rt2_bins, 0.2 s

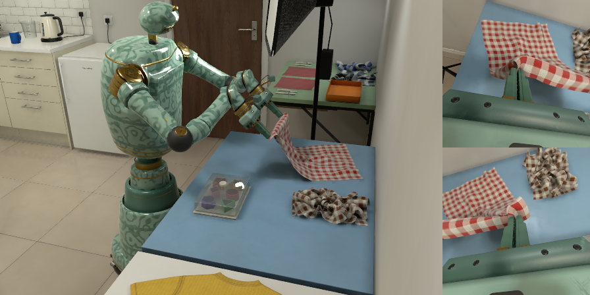R 583 -95 971, 72 0 -70, 0 -100 0, 2. L 585 136 971, 73 -1 -69, 0 -100 1, 2. Base. Camera 888 -1595 1638, -28 86 -43, 95 30 -2

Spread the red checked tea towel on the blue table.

0 137 127 153 128 121 128 249 138 129 153 128 122 128 255 128 128 128
